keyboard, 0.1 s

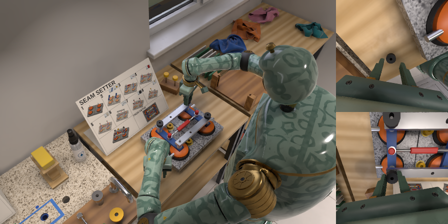R 116 970 884, 0 100 0, -52 0 -85, 29. L -21 1062 538, 1 100 0, 100 -1 2, 43. Base. Camera 1123, 2 77 64, 100 -2 0

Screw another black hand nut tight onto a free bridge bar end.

R> e9 x5
